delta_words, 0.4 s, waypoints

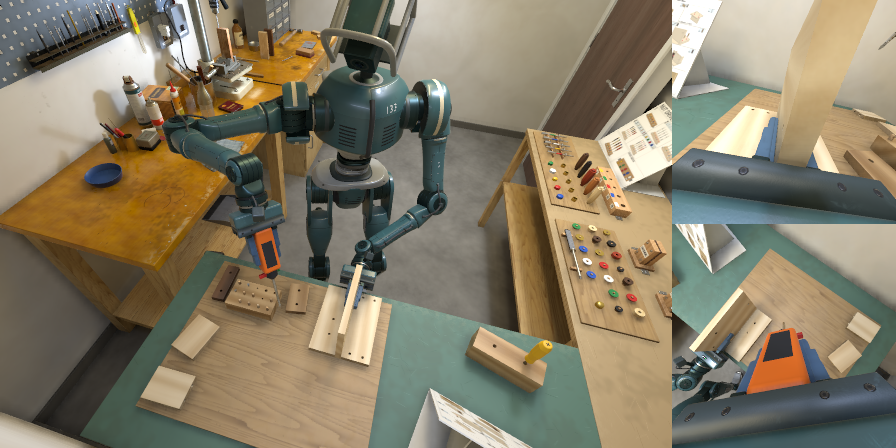R -131 634 468, 19 89 -42, -83 -8 -56, 42. L 94 907 499, -26 2 -97, -97 0 26, 18. Base. Camera 978, 4 74 67, 100 -5 0

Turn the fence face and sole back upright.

R up 1 tipaway 0 close 10 L right 5 away 14 tipaway 0 open 28 B500500500
